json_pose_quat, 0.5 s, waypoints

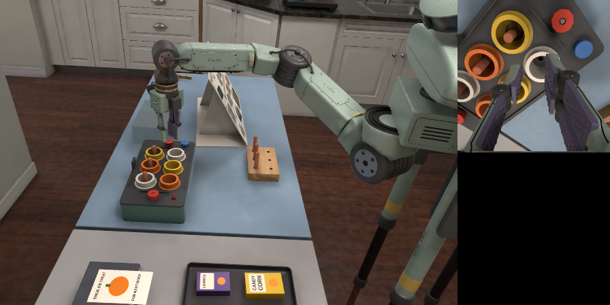R 816 -85 147, 1 0 -100, -50 -86 0, 27. Base. Camera 447 785 710, 17 -82 -55, -97 -23 5
{"arm": {"position": [0.816, -0.085, 0.147], "rotation": [0.000, -0.965, 0.261, -0.003], "gripper": 0.027}, "base": [0.000, 0.000, 0.000]}

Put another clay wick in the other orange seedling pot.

{"arm": {"position": [0.626, -0.132, 0.151], "rotation": [0.001, -0.965, 0.261, 0.000]}, "base": [0.000, 0.000, 0.001]}
